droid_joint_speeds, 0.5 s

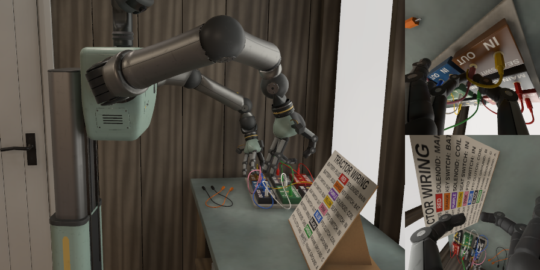R joints 112 34 -108 109 -69 -4 -33, 591 -128 296, 37 8 -93, -88 -28 -37, 22, tips 0 -20 129, 23 102 129, 0 19 131, -23 102 129. L joints 82 69 -114 63 -46 31 -37, 532 553 72, 23 -35 -91, 65 75 -12, 3, tips 0 8 142, 23 -78 145, 0 -13 147, -23 -79 145. Torso joints 858. Base. Camera 363 -1385 606, -4 98 -19, 100 5 1

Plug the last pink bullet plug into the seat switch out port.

[0.00, 0.01, 0.00, 0.02, 0.00, 0.00, 0.01, 0.82, 0.000, 0.000, 0.000, 0.000, 0.000, 0.000, 0.000, 0.000, 0.000, 0.000, 0.000, 0.000, 0.00, 0.01, 0.00, 0.02, 0.00, -0.01, 0.00, 0.83, 0.000, 0.064, 0.029, 0.000, -0.042, -0.030, 0.000, -0.087, 0.048, 0.000, -0.041, -0.028, 0.001, 0.000, 0.000, 0.000]
